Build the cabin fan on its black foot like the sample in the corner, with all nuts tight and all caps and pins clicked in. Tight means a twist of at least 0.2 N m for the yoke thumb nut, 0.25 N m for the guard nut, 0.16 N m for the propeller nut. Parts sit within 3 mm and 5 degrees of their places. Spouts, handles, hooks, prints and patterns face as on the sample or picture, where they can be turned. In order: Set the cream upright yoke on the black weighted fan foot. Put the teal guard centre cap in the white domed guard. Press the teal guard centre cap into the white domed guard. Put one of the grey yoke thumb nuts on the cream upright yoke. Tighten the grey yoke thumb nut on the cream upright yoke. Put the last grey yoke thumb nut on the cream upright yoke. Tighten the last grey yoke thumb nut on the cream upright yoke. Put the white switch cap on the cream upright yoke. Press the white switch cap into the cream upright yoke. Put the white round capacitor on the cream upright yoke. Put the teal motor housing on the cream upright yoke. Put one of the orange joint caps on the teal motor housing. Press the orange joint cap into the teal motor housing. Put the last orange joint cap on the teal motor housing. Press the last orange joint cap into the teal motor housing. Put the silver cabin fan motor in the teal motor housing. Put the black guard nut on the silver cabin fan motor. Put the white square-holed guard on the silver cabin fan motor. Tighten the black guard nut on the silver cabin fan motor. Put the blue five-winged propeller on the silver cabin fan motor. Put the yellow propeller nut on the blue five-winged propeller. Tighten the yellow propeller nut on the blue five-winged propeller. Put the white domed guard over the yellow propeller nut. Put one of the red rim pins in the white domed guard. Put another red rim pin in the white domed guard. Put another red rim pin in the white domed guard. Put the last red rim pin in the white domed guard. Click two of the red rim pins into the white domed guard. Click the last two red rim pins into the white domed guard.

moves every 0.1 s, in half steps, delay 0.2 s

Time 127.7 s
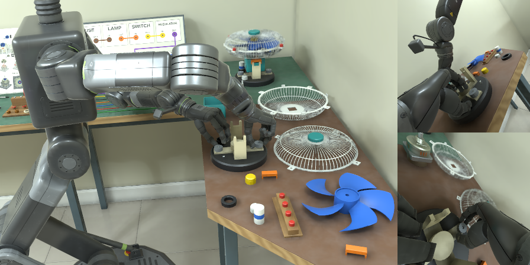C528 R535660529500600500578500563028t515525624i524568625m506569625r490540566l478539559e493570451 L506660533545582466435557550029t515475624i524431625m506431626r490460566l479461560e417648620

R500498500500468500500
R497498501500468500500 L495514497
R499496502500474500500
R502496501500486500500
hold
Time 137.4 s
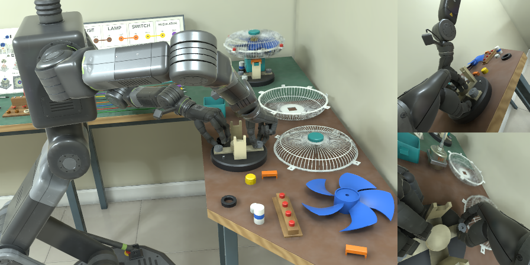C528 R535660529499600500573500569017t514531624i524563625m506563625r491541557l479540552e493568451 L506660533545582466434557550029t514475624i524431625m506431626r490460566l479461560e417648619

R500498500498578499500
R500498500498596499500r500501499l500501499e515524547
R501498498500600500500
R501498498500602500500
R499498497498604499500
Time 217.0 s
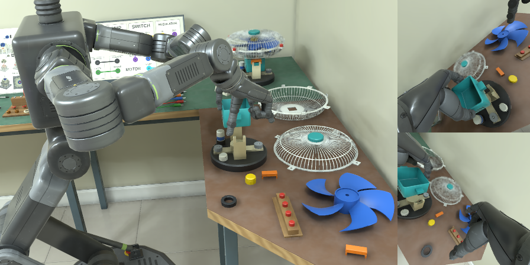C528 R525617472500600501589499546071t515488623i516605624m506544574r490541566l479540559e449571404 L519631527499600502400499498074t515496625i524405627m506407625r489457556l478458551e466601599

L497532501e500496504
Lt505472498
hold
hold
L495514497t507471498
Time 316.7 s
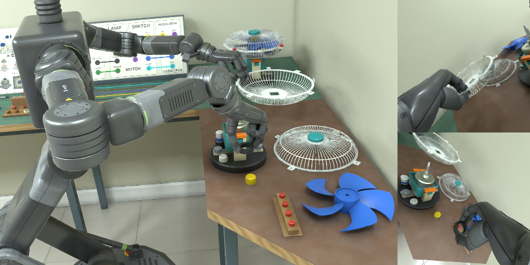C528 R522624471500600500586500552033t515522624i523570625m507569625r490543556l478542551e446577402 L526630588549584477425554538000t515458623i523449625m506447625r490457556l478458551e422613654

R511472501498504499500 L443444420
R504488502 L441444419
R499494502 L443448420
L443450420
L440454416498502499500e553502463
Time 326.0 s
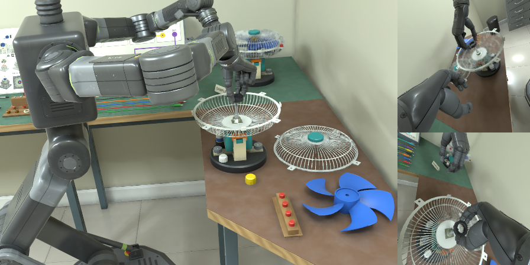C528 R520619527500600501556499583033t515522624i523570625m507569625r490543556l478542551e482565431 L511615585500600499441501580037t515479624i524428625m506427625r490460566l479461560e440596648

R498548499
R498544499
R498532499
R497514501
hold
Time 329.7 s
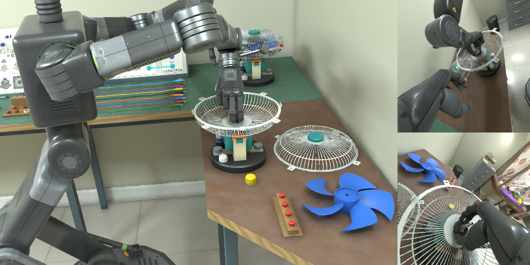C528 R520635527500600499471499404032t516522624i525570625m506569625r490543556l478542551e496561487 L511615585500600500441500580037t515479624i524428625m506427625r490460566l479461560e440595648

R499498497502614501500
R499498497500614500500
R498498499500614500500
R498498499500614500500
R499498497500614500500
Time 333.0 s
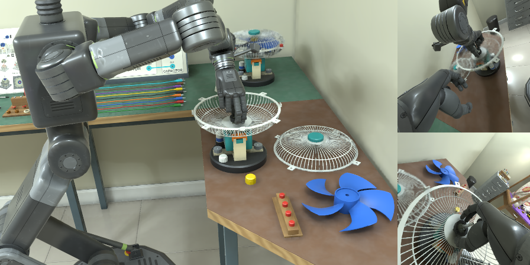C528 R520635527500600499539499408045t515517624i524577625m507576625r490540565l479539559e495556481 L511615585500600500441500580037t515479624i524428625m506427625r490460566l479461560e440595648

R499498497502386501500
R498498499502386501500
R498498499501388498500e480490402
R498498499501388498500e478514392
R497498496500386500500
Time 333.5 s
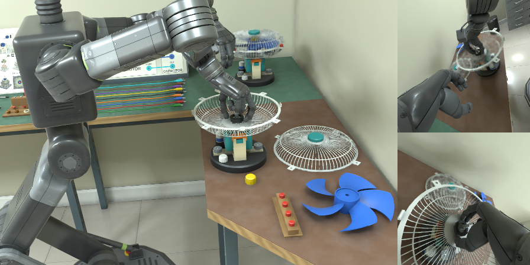C528 R519635527500600500599500486045t515517624i524577625m507577625r490540566l479540560e491551460 L511615585500600500441500580037t515479624i524428625m506427625r490460566l479461560e440595648

R500498496502390501500
R501498498502408501500
R501498498502428501500
R500498500502438501500
R502496501503448499500
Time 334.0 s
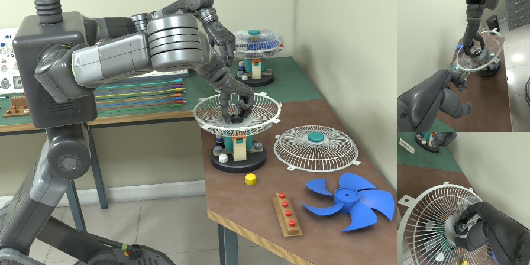C528 R519636526500600500573501568045t515517624i524577625m507577625r490540566l479540560e485554440 L511615585500600500441500580037t515479624i524428625m506427625r490460566l479461560e440595648

R502496501501470498500
hold
hold
R498496499t500502500i500498500m500498500
R498494499t500505500i500495500m500495500
Rt500505500i500495500m500495500e500506496
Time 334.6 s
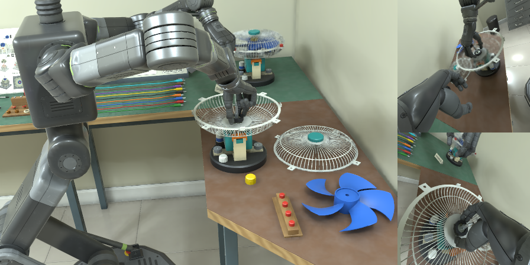C528 R519635527500600500555500583045t515517624i524577625m507576625r490540566l479540560e483553439 L511615585500600500441500580037t515479624i524428625m506427625r490460566l479461560e440595648

R497496501500504500500t500505500i500495500m500495500
R496500500500526500500t500504500i500495500m500495500e504526491
R496500500500552500500t500503499i500498499m500498499e510546489
R498500499500566500500t502510498i499496499m500495498r500500498l500500498e515554496
R499498497500580500500t503518496i499492498m499491497r500500497e523550517
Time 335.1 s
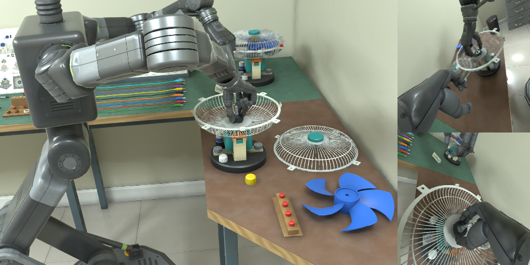C528 R519635527500600500565500576035t514521625i524571626m507571626r490540566l479540560e484558437 L511615585500600500441500580037t515479624i524428625m506427625r490460566l479461560e440595648

R499498497500598500500t503519496i499491498m499490497r500500497l501500497
R500498500500610500500i499489498m499489497r500500497
R499498502498614499500t502519495r500500497l501500498
R498498499498614499500r500500497l500500498e532492610
R498498499498616499500r500500497l500500498
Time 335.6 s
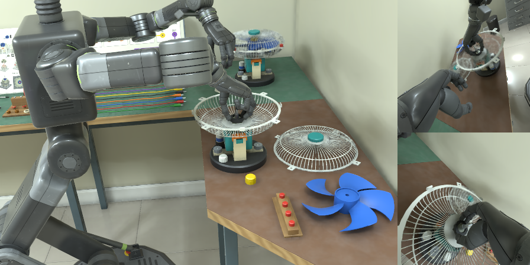C528 R519635527500600501600500504032t515523624i524570625m506570625r490540562l479540556e493565451 L511615585500600500441500580037t515479624i524428625m506427625r490460566l479461560e440595648

R498498499497616501500e516492603
R496498498497614501500r500501498l500501498e504470599
R497498496497616501500e494456597
R499498497500616500500e494476579
R498498499500614500500r500501498l500501498
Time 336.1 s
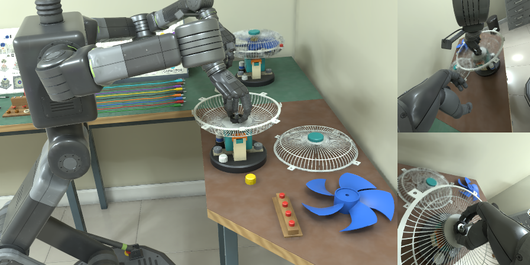C528 R519635527500600500555500416032t515523624i525570625m506570625r490540558l479540553e496559478 L511615585500600500441500580037t515479624i524428625m506427625r490460566l479461560e440595648

R499498497500614500500e503528535
R499498497500614500500
R496498498500612500500i498490497r499502499
R496498498500612500500
R497498496500614500500
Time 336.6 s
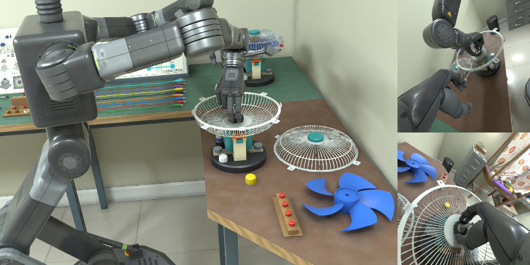C528 R520635527500600499455499411032t515523624i525570625m506570625r490542556l478541551e497565486 L511615585500600500441500580037t515479624i524428625m506427625r490460566l479461560e440595648

R499498497500614500500e504514460
R498498499500612500500
R498496499501614498500
R496498498501614498500
R497496496502586501500
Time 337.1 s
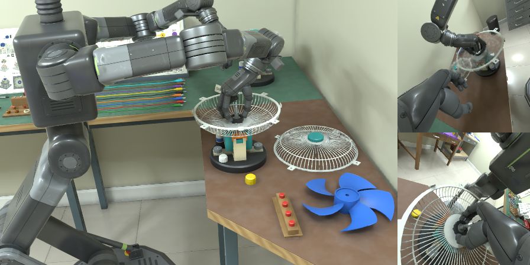C528 R520635527500600499400500492032t515523624i524570625m506570625r490543556l478542551e498569473 L511615585500600500441500580037t515479624i524428625m506427625r490460566l479461560e440595648

R498496499501540503500
hold
hold
hold
Rt501514497i499493499m501493498
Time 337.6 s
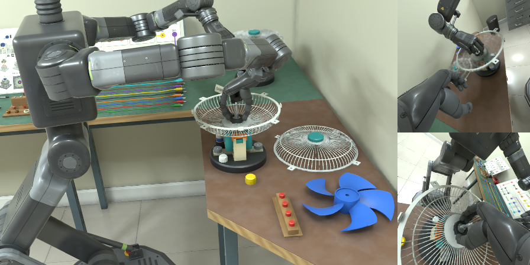C528 R520635527499600500408499540032t515523624i524570625m505570625r490543556l478542551e497569464 L511615585500600500441500580037t515479624i524428625m506427625r490460566l479461560e440595648

Rt500504499i500498499m500498499
Rt500499500i500501500m500501500
Rt500499500i500501500m499501500
Rt500499500i500502500m500502500
Rt500498500i500502500m500502500
Rt500495500i500505500m500505500r500499502l500499501
Rt500496500i499504500m500504500r500498504l500499503
Rr500499503
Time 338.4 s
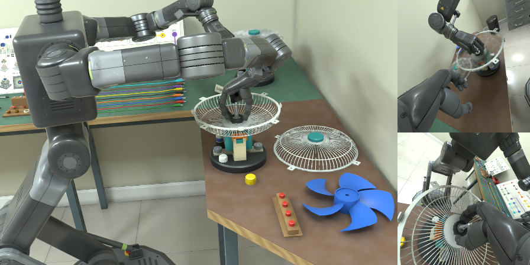C528 R519635527499600500408499540038t515520624i525573625m506573626r490543556l478542551e497569464 L511615585500600500441500580037t515479624i524428625m506427625r490460566l479461560e440595648

Rm501501500r500499506l501499505
R498498499501490498500
R498498499501450498500r500500504l500500503
R498498499500410500500r500500502l500500502
R497498501498390499500r500500502e504496590
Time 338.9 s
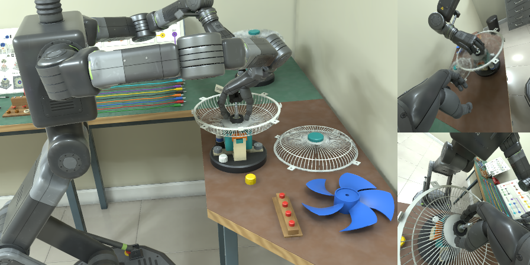C528 R520635527500600500406500533045t515516624i524577625m506577626r490541563l478540557e497569467 L511615585500600500441500580037t515479624i524428625m506427625r490460566l479461560e440595648

R497498501498386499500
R496498500498386499500l501500501
R496498498500386500500r500499501
R497498496500386500500
R499498497500386500500e493468514
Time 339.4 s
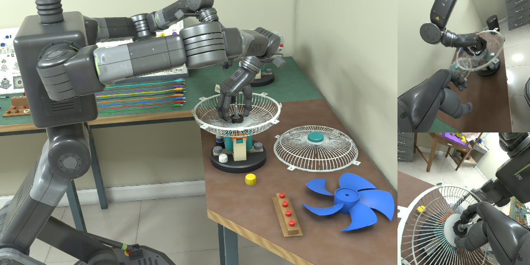C528 R519635527500600500420500440045t515516624i524577625m506577626r490541565l479540559e497567484 L511615585500600500441500580037t515479624i524428625m506427625r490460566l479461560e440595648

R499496497498386499500
R498498499498386499500
R496500498500386500500
R499498497500388500500
R499496497500388500500
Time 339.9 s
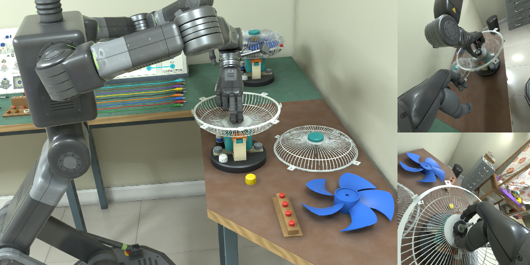C528 R519635527500600499511499401045t515516624i524577625m506577626r490540566l479540559e496558482 L511615585500600500441500580037t515479624i524428625m506427625r490460566l479461560e440595648

R499498497500386500500e489466435
R499498497500388500500
R498498499500388500500
R498498499502388501500
R497498496502386501500
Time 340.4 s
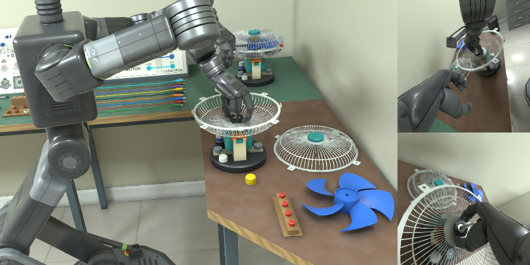C528 R520635527500600500591499458045t515516624i524577625m506577626r490540566l479540559e493552464 L511615585500600500441500580037t515479624i524428625m506427625r490460566l479461560e440595648

R499498497500386500500e469504401
R499498497501392498500
R501496498503412499500
R500496500502434501500e482486474
R500498500502444501500e488468503
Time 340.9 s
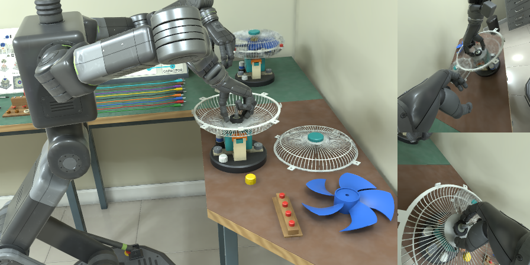C528 R519635527500600500584500554045t515516624i524577625m506577626r490540566l479540559e485552442 L511615585500600500441500580037t515479624i524428625m506427625r490460566l479461560e440595648

R500498500500448500500
R502496501501468498500
hold
hold
Rt500501500m500498499
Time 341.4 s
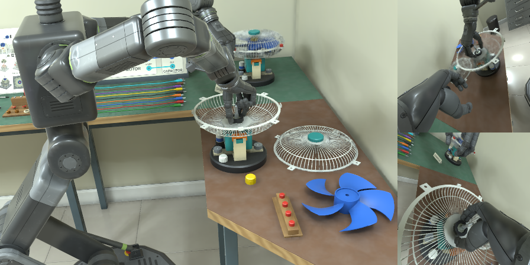C528 R519635527500600500555499583045t515516624i524577625m506577626r490540566l479540559e483547443 L511615585500600500441500580037t515479624i524428625m506427625r490460566l479461560e440595648

Rt500505500i500495500m500494499
hold
Rt500505500i500495500m500495500
Rt500504500i500496500m500496500
Rt500499500i500495500m500501500
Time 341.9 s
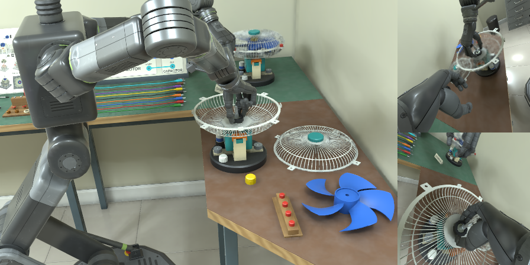C528 R519635527500600500555499583036t515520624i524572625m506571625r490540566l479540559e483547443 L511615585500600500441500580037t515479624i524428625m506427625r490460566l479461560e440595648

Rt500504499i500498499m500499499
Rt501513498i499496499m500495499r500501498l500500498
Rt502519496i499493498m500492498r500500497
Rt501514497i499494499m500494499r500500497l501500497
Rt501514497i499492499m499493498r500500497
R497498501499514502500r500500497l501501498e504512497
R496498500499538502500t502514497m500492498r500500497l500500498e507532486
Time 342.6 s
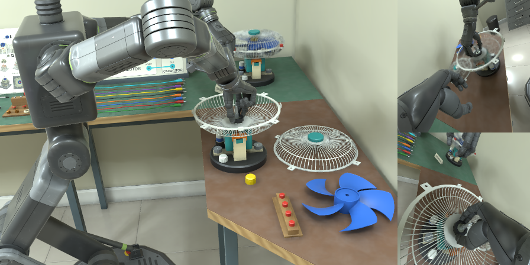C528 R519635527500600500555499583033t515523624i524571625m506570625r490540563l479540556e483547443 L511615585500600500441500580037t515479624i524428625m506427625r490460566l479461560e440595648

R498498499500554500500t502515497r500500497l500500498e512550484
R498498499501558498500t503517496i499491498m500491497l500500498e515552492
R498498499501576498500t503519495i499490497m499490497r500501497l500501498e524558514
R498498499500596500500t503520495l500501498
R498498499500610500500
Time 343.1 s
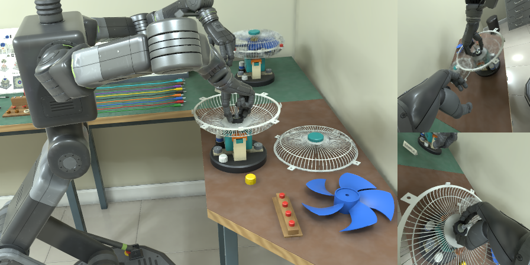C528 R519635527500600500587500549032t514523624i524570625m506570625r490540558l479540553e486558441 L511615585500600500441500580037t515479624i524428625m506427625r490460566l479461560e440595648

R499498502498614499500r500501499l500501499
R499498502498616499500l500501499
R498498499498616499500e523500610
R498498499499616502500r499501499
R498498499499614502500e506496594
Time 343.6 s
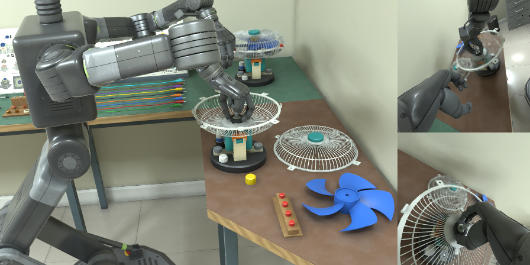C528 R519635527501600500588499452032t515523624i524570625m506569625r490541557l478542551e495561464 L511615585500600500441500580037t515479624i524428625m506427625r490460566l479461560e440595648

R498498499499614502500e498482588
R498498499498614499500e496490573
R498498499500616500500e496498560
R499498497500614500500e498508546
R499498497500614500500
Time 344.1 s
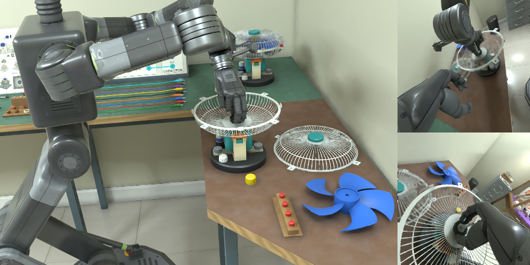C528 R519636527500600499503499400032t515523624i524570625m506570625r490542556l478542551e496559484 L511615585500600500441500580037t515479624i524428625m506427625r490460566l479461560e440595648

R499498497500614500500
R499498497500612500500
R499498497500612500500
R499498497501612498500
R499498497501614498500e503506437
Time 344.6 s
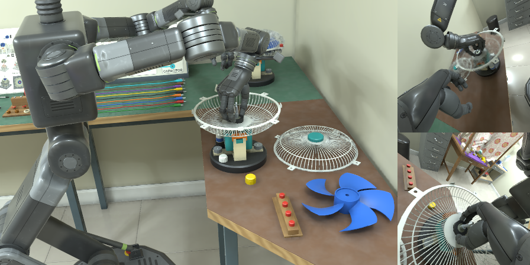C528 R519636527499600499416499446032t515523624i524570625m506570625r490542556l478542551e497566484 L511615585500600500441500580037t515479624i524428625m506427625r490460566l479461560e440595648

R497498496500612500500
R497498496500612500500
R496496498502580501500
R498496499502536501500
R498496499501508498500
